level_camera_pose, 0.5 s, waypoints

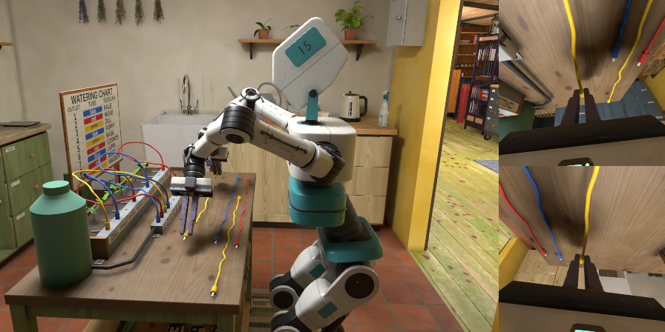R -138 506 1707, 10 75 65, -99 -2 16, 12. L -181 506 1078, -5 75 -66, 100 2 -5, 12. Base. Camera 570, 0 27 96, 100 -1 0
R466627677510575565401498516012 L455626520495575434600502495012 B500500500

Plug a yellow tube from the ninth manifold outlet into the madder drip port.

R466593678494597522406487532000 L456593529493597478598510516000
